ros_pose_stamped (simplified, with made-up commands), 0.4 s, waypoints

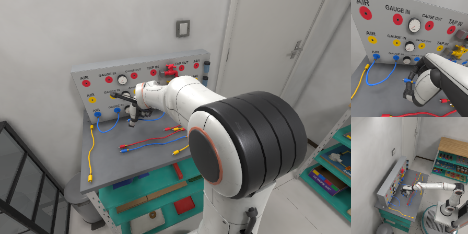R 666 70 69, 15 36 -92, 92 -39 0, 0, tips 25 50 153, 26 79 156, 9 64 89, -14 61 80, -31 59 72. Base. Head -23 38. Camera 20 122 586, 72 -31 -62, -40 -92 0
pose: {position: {x: 0.6659, y: 0.0704, z: 0.0695}, orientation: {x: -0.817, y: -0.541, z: -0.165, w: 0.110}}
gripper: {position: 0.0000}
thumb: {thumb_x: 0.0252, thumb_y: 0.0505, thumb_z: 0.1534}
index: {index_x: 0.0261, index_y: 0.0788, index_z: 0.1558}
middle: {middle_x: 0.0094, middle_y: 0.0636, middle_z: 0.0888}
ring: {ring_x: -0.0141, ring_y: 0.0605, ring_z: 0.0798}
little: {little_x: -0.0313, little_y: 0.0595, little_z: 0.0725}
base: {forward: 0.0000, left: 0.0000, turn_left: 0.000}
head: {pan: -0.409, tilt: 0.672}

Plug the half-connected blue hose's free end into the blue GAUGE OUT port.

pose: {position: {x: 0.7109, y: 0.0532, z: 0.0660}, orientation: {x: -0.910, y: -0.350, z: -0.203, w: 0.087}}
thumb: {thumb_x: 0.0263, thumb_y: 0.0616, thumb_z: 0.1487}
index: {index_x: 0.0282, index_y: 0.0678, index_z: 0.1502}
middle: {middle_x: 0.0094, middle_y: 0.0637, middle_z: 0.0887}
ring: {ring_x: -0.0143, ring_y: 0.0609, ring_z: 0.0797}
little: {little_x: -0.0308, little_y: 0.0595, little_z: 0.0724}
base: {forward: 0.0001, left: 0.0000, turn_left: 0.000}
